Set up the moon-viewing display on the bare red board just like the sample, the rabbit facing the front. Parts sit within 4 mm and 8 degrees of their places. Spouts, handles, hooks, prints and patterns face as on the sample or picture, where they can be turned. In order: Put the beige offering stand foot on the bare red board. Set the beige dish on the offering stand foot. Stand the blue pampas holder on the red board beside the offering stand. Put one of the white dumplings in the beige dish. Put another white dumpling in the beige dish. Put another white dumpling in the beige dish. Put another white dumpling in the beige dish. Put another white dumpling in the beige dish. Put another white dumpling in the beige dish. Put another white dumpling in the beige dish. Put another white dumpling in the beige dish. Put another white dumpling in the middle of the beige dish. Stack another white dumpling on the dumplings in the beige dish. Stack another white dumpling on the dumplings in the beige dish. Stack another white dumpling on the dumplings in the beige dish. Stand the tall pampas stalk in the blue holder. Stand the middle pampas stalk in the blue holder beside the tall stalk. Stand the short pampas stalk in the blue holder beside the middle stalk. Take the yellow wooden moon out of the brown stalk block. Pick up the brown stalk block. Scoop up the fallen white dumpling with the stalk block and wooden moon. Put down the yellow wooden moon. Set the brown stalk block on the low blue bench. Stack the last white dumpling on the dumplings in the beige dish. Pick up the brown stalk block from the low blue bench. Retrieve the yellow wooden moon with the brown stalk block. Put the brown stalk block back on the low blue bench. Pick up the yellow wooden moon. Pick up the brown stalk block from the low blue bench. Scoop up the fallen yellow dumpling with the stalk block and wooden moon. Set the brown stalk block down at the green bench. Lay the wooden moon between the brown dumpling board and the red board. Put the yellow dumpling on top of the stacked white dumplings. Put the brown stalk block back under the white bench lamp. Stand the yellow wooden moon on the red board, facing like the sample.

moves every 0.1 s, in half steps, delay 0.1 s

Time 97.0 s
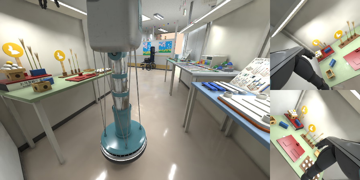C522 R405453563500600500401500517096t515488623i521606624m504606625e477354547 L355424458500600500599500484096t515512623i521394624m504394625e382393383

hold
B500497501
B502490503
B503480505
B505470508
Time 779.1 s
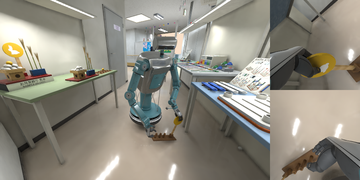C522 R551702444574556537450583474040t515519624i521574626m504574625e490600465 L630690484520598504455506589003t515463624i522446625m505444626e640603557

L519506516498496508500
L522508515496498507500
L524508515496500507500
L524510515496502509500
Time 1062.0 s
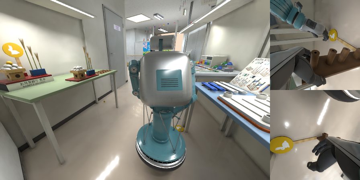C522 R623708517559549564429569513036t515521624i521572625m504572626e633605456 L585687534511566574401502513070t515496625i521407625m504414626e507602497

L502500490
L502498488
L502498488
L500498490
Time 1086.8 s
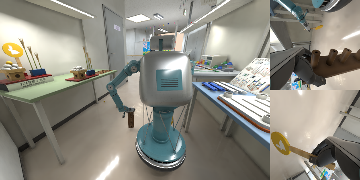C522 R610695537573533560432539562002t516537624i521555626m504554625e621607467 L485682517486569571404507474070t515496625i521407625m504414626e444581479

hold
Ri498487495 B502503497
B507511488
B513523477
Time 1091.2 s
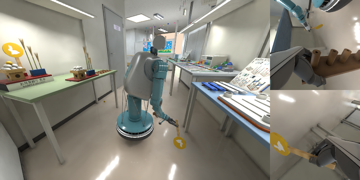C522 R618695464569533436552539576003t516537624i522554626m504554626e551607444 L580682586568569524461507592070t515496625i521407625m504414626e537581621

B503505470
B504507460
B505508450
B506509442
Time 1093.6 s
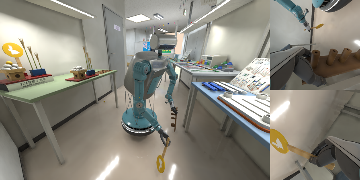C522 R571695405501533406591539514003t516537624i521554626m504554626e511607439 L634682515565569467540507591070t515496625i521407625m504414626e631581571

R500496498502500498500 L510506490500498500500
R500492498505500497500 L513510488
R503488496505500495500t500521492m501494497 L515510489500498500500
R505486497507500493500 L515510487500496498500
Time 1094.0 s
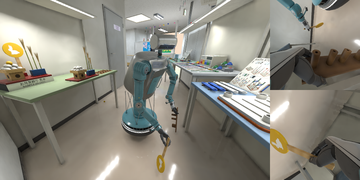C522 R572694404501535406592537515003t516537624i521554626m504554626e509607439 L636683513565569467539507592070t515496625i521407625m504414626e631582569

R505484497508500491500 L515510487
R503482496508500491500 L510512490
R503482496508500491500 L509512494
R503482495508500491500 L503510496
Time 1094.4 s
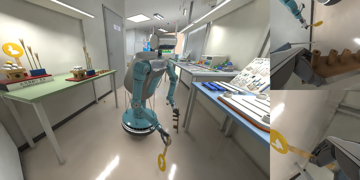C522 R573691404503540408593531517003t515537624i521554626m504554626e503607438 L639686511566568469537506592070t515496625i521407625m504414626e630584566

R505482497508500491500 L500506498502498500500
R505482497508500491500 L509502498503498505500
R505482497508500491500 L517500495505500507500t501481499m500499500
R505482495508500491500 L524500493504500509500
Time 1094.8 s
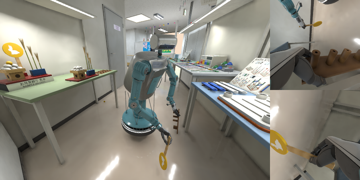C522 R573688403506545411595524518003t515537624i521554626m504554626e499606436 L640687510565569470537506593070t515496624i521407625m504414626e630585565

R503482495508500491500 L524500491504500509500
R505482495508500491500 L525500487504500509500
R505482497508500491500 L527500487506500511500m501501500
R503484496507500493500 L529502487506500511500
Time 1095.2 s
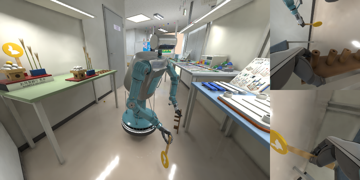C522 R575684402509550414597517520003t515537624i521554626m504554626e495605435 L645687508561574472536506593070t514495624i520406625m504413626e634583564

R503486496507498493500 L529502487506500511500
R503490496 L529502487506500511500
R502494498503500496500 L529502487506500511500
L529504487504500511500
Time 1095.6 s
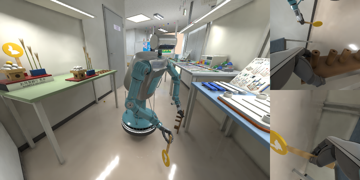C522 R575681401512554417597512521003t515537624i521554626m504554626e492604433 L651688505554580475536505593070t514495624i520406625m504413626e638581561

L527504487504500511500
L525504489504500509500
L520504490505500507500t504482500m500501500
L518504493503500507500
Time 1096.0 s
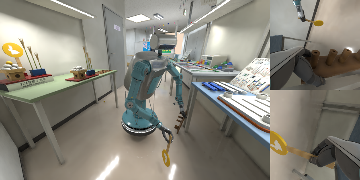C522 R575681402512554417597511521003t515537624i521554626m504554626e492604433 L657688503548585477536505593070t513495624i520406625m504413626e641580557

L516504493503500507500
L514504493503500505500t503480499
L511504494503500505500
Rt501520492m500493496 Lt503479499i500519500m500502500
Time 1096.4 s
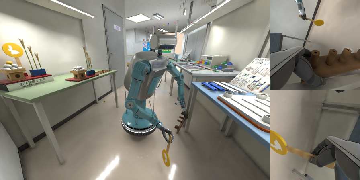C522 R575681401512554417597511521003t515537624i521554626m504555626e492604433 L660689501544587479535504593070t514495625i520406625m504413626e643579553

hold
L500500500
hold
Lt503481499i499518500m500501500
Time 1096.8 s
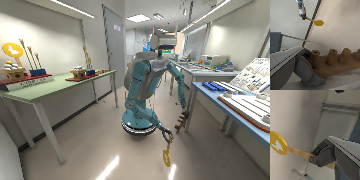C522 R575681401512554417597511521003t515537624i521554626m504554625e492604433 L661689501543588480535504593070t515495625i521406625m504413626e643579552

L502502498
L505502497
Lt503482500i499517501
hold
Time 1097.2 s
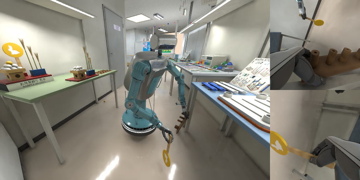C522 R575681401512554417597511521003t515537624i521554626m504554625e492604433 L661690501543588480535504594070t515495624i521406625m504413626e643579552

Lm499500500
Lt502481500m500501500
Lt502479499i500519500m500502500
Lt502478499i500520500
L500498500t502475497i500524499m501505499
hold
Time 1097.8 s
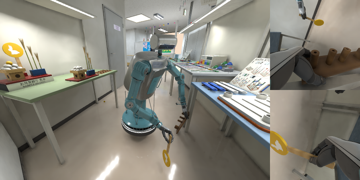C522 R575681401512554417597511521003t515537624i521554626m504554625e492604433 L661690501543588480535504594070t515495625i521406625m503413626e643579552

Lt502474497
hold
L500498500
hold
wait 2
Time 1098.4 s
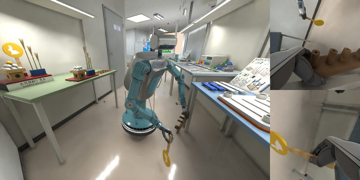C522 R575681401512554417597511521003t515537624i521554626m504554625e492604433 L661689501543588480535504594069t516495624i521407625m504415625e643579552

Lt502475498i499522499m500502500
L500502500t501488500i499510500m500501500
Lt500501500i500500501m500499500
Li500499500
Lt500502500i500499500m500498500
Lt500502500i500499500m500498500
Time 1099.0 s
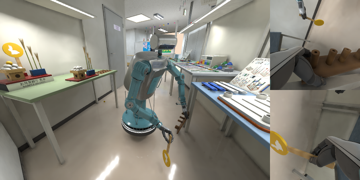C522 R575681401512554417597511521003t515537624i521554626m504554625e492604433 L661689501543588480535504594073t515497624i521405625m504414625e643579552

Lt500503500i500497500m500497500
Lt500508500i500492500m500488500
Lt500511500m501481499
Lm501483499
Li500498499m500494499
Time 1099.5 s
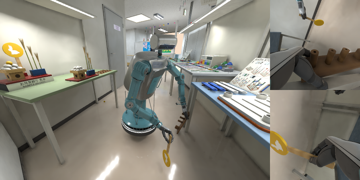C522 R575681401512554417597511521003t515537624i521554626m504554625e492604433 L661689501543588480535504594096t515508624i521396625m504398625e643579552

Lm500501500
Li500499500
Li500501500
Li500503501
Lm500501500
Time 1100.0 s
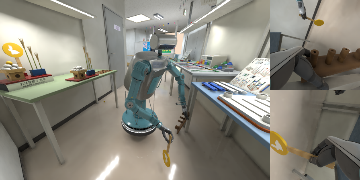C522 R575681402512554417597511521003t515537624i521554626m504554625e492604433 L661689501543588480535504593096t515510624i521396624m504396625e643579552

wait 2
L499502496
L497502493
L495496497
L492488500
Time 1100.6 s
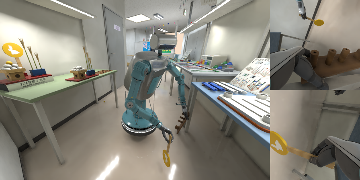C522 R575681401512554417597511521003t515537624i521554626m504554625e492604433 L661690500543588480535504593096t515510624i521397625m504397625e643579551

L491482502
L489480502
L491480504
L489478506
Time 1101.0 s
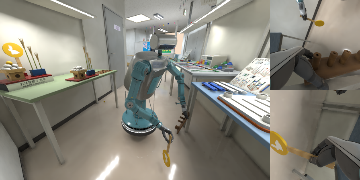C522 R575681402512554417597511521003t515537624i521554626m504554625e492604433 L659686500543588480535504594096t515510624i521397625m504397625e644577555

L484470509
L480458510
L477452512
L476452509
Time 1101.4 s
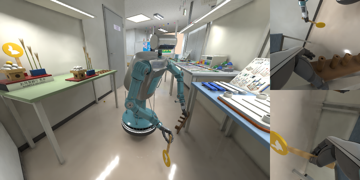C522 R575681401512554417597511521003t515537624i521554626m504554625e492604433 L656680502543588480535504594096t515510624i521397625m504397625e644572563

L480460508
L484470507
L491482504
hold
